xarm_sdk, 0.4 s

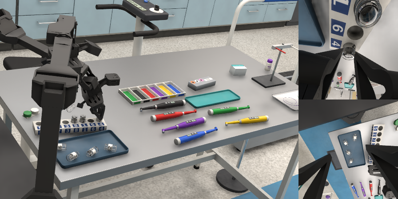R 266 -110 257, 0 -1 -100, 0 100 -1, 66. L 494 12 44, 43 -9 -90, 20 98 0, 21. Camera -308 -1222 930, 56 68 -47, 82 -55 17
right.set_servo_cartesian([265.7, -110.3, 256.6, -179.2, 0.2, -179.8])
right.set_gripper_position(850)
left.set_servo_cartesian([493.9, 11.6, 43.7, -179.8, 26.2, 168.7])
left.set_gripper_position(275)

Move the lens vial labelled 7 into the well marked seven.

right.set_servo_cartesian([265.7, -110.3, 256.5, -179.2, 0.2, -179.8])
left.set_servo_cartesian([494.3, 10.1, 51.8, -179.6, 26.1, 169.0])
left.set_gripper_position(212)
